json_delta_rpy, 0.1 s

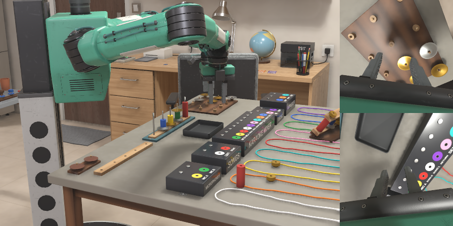R 505 -177 151, 0 0 -100, 100 0 0, 34. L 564 281 77, 0 -1 -100, -20 98 0, 56. Base. Camera 156 -1776 569, 11 96 -27, 99 -12 -2

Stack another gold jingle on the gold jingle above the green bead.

{"left": {"position": {"x": 7.1, "y": 9.1, "z": -6.7}}}
